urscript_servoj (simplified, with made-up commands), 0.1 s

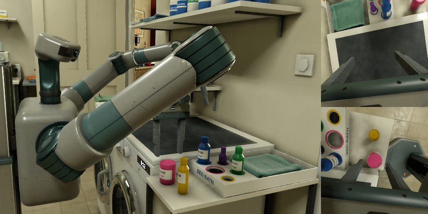R joints 136 33 -110 126 -55 75 -8, 419 -124 116, 0 -1 -100, -100 -1 0, 74. L joints 123 33 -99 88 120 -82 -36, 640 120 216, 14 -29 -94, -99 -1 -15, 128. Torso joints 457. Base. Camera 23 -977 452, 38 90 -19, 92 -39 3
right: servoj([2.3685, 0.5732, -1.9192, 2.2076, -0.9633, 1.3160, -0.1451])
right: rq_move(108)
left: servoj([2.1518, 0.5805, -1.7218, 1.5317, 2.0984, -1.4297, -0.6252])
left: rq_move(0)
set_torso([0.457])
set_base([0.000, 0.000, 0.0000])

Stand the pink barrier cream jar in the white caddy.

right: servoj([2.3599, 0.5724, -1.9261, 2.2177, -0.9779, 1.3018, -0.1377])
left: servoj([2.1523, 0.5811, -1.7217, 1.5327, 2.0983, -1.4296, -0.6246])
